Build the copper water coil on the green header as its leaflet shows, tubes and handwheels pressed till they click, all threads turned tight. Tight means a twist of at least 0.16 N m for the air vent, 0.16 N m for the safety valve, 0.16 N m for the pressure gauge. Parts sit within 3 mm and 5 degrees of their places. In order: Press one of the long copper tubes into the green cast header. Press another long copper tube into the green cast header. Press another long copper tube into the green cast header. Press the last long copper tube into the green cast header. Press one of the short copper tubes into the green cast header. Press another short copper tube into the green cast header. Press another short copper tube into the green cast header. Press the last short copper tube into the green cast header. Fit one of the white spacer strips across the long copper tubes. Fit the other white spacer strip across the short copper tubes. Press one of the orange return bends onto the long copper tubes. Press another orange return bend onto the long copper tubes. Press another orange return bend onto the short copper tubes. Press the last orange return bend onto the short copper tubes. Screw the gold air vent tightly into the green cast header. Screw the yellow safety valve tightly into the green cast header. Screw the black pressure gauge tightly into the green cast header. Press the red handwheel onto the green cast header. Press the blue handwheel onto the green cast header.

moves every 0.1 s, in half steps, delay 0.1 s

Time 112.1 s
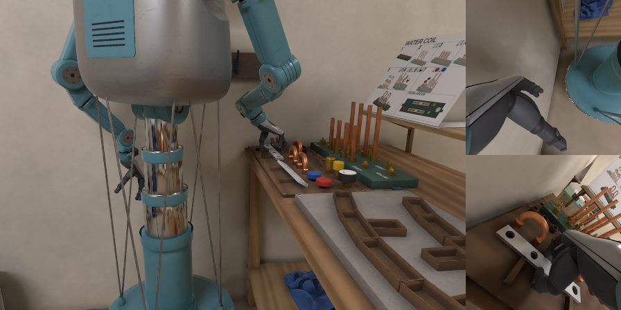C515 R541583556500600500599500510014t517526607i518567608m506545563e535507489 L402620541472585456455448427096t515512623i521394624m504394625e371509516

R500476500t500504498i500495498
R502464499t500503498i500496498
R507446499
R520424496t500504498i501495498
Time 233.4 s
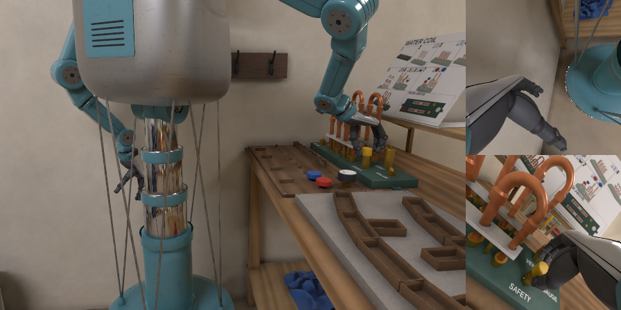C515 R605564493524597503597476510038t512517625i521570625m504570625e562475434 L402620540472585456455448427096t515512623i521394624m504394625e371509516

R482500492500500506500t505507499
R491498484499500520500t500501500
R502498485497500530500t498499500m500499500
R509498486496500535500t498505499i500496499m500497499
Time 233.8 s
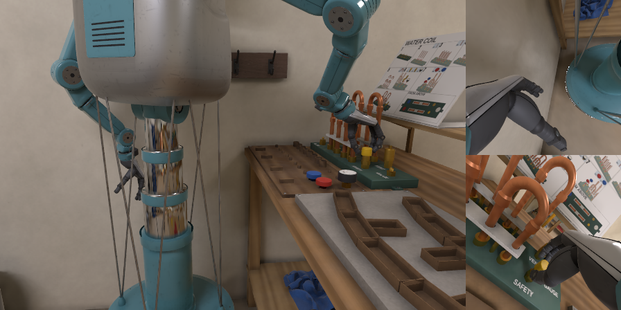C515 R603564492515599502598485510031t517525624i521570625m504570625e563473434 L402620540472585456455448427096t515512623i521394624m504394625e371509516

R506498489498500528500t499501500i500498500m500498500
R503496495t500505499i500497499m500498499
Rt500514497i500493499m500496499
Rt501522493i500487496m500493497
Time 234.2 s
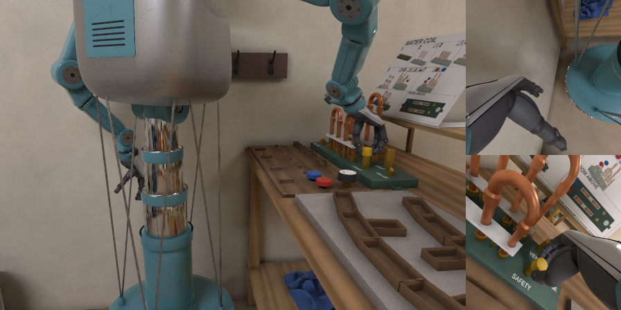C515 R604563490500600500599500510026t516527624i521567625m504568625e566467434 L402620541472585456455448427096t515512623i521394624m504394625e371509516

Rt501515496i500492498m500496499
R502500499500502500500t501517495i499489497m501495499
R502500499500510500500t502527490i499483495m501492498
R502500499500520500500t503530488i499481494m501491497
R500500500500526500500t503531487i499481493m500490496
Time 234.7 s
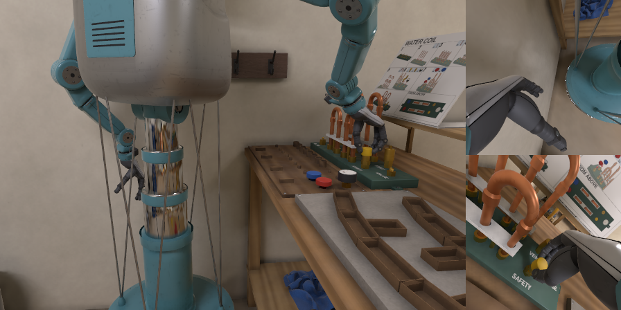C515 R603563490500600500600500508022t516529624i521566625m504566625e565467434 L402620541472585456455448427096t515512623i521394624m504394625e371509516

R502500499500530500500
R502500499500532500500t505531487i498481493m500489496
R502500499498532501500
R502500499497532500500
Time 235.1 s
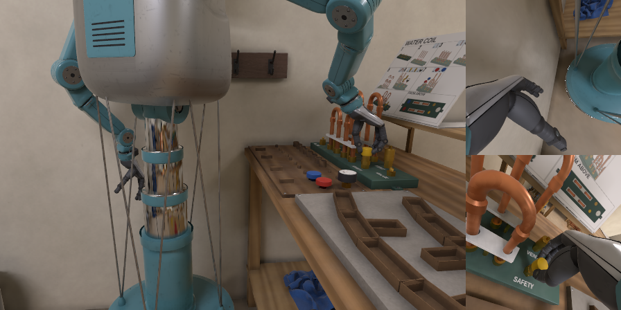C515 R603563490500600501599500487021t513529624i522565625m504566624e565471436 L402620541472585456455448427096t515512623i521394624m504394625e371509516

R500500497499530498500
R500500497500524500500t509531487
R500500497500516500500
R500500500500498500500
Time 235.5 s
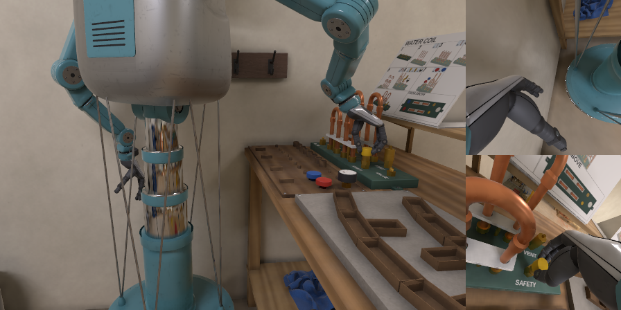C515 R604563491500600500595500468021t512529623i521565624m504566625e563476439 L402620541472585456455448428096t515512623i521394624m504394625e371509516

hold
hold
hold
Rt510531487
R499500498500502500500
